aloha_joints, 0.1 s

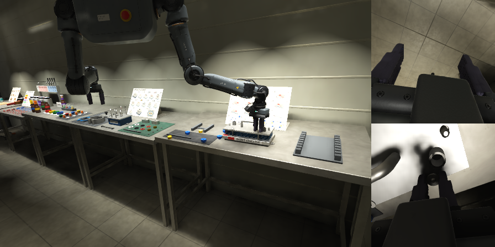R joints -3 7 85 69 -12 -77 -27, 61 -658 98, -1 1 -100, -73 -68 0, 21. L joints -12 2 13 114 19 -104 -48, 342 361 260, 0 0 -100, -29 -96 0, 94. Torso joints 761. Base. Camera -1034 -328 505, 95 6 -30, 4 -100 -8
[-0.210, 0.036, 0.222, 1.995, 0.334, -1.812, -0.834, 1.00, -0.048, 0.127, 1.488, 1.212, -0.203, -1.341, -0.475, 0.23, 0.761, 0.000, 0.000, 0.000]

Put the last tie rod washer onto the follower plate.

[-0.210, 0.036, 0.222, 1.995, 0.334, -1.812, -0.834, 1.00, -0.048, 0.131, 1.485, 1.197, -0.201, -1.331, -0.474, 0.33, 0.761, 0.000, 0.000, 0.000]
